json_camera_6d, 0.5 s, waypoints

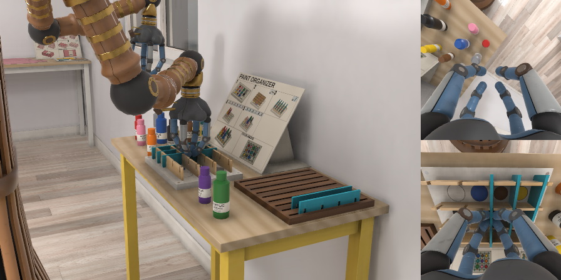R -66 35 1580, -2 96 27, 33 -25 91, 13, tips 0 -16 179, 16 2 178, 2 16 178, -15 -2 178. L -256 -272 1937, -10 97 22, -95 -2 -32, 37, tips 0 28 179, 28 0 179, 0 -28 179, -28 0 179. Base. Camera 1351, 0 -96 -27
{"right": {"position": [-0.066, 0.035, 1.580], "rotation": [-0.945, -0.107, 0.309, 0.326, -0.251, 0.911], "gripper": 0.013, "thumb": [0.000, -0.016, 0.179], "index": [0.016, 0.002, 0.178], "middle": [0.002, 0.016, 0.178], "ring": [-0.015, -0.002, 0.178]}, "left": {"position": [-0.256, -0.272, 1.937], "rotation": [0.311, 0.240, -0.920, -0.946, -0.019, -0.325], "gripper": 0.037, "thumb": [0.000, 0.028, 0.179], "index": [0.028, 0.000, 0.179], "middle": [0.000, -0.028, 0.179], "ring": [-0.028, 0.000, 0.179]}, "base": [0.000, 0.000, 0.000]}

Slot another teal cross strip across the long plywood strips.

{"right": {"position": [-0.035, 0.012, 1.547], "rotation": [-0.945, -0.105, 0.310, 0.327, -0.251, 0.911], "gripper": 0.023, "thumb": [0.000, -0.021, 0.179], "index": [0.022, 0.001, 0.178], "middle": [0.001, 0.022, 0.178], "ring": [-0.022, -0.001, 0.179]}, "left": {"position": [-0.257, -0.273, 1.937], "rotation": [0.311, 0.240, -0.920, -0.946, -0.019, -0.325], "gripper": 0.037, "thumb": [0.000, 0.028, 0.179], "index": [0.028, 0.000, 0.179], "middle": [0.000, -0.028, 0.179], "ring": [-0.028, 0.000, 0.179]}, "base": [0.000, 0.000, 0.000]}
